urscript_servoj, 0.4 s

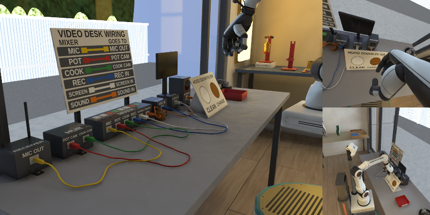R joints -33 -17 113 -33 80 35, 405 233 281, -28 23 -93, 90 -29 -34, 13, tips 24 42 154, 25 91 156, 9 62 105, -14 57 94, -31 56 84. Torso joints 394. Base. Camera -231 1477 372, 64 -72 -25, -75 -66 0
servoj([-0.5840, -0.2943, 1.9788, -0.5780, 1.4002, 0.6027])
rq_move(231)
set_thumb([0.024, 0.042, 0.154])
set_index([0.025, 0.091, 0.156])
set_middle([0.009, 0.062, 0.105])
set_ring([-0.014, 0.057, 0.094])
set_little([-0.031, 0.056, 0.084])
set_torso([0.394])
set_base([0.000, 0.000, 0.0000])

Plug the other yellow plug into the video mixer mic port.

servoj([-0.5909, -0.3032, 1.9848, -0.5865, 1.4153, 0.6046])
set_index([0.025, 0.090, 0.156])
set_middle([0.009, 0.062, 0.106])
set_ring([-0.014, 0.057, 0.093])
set_little([-0.030, 0.056, 0.084])
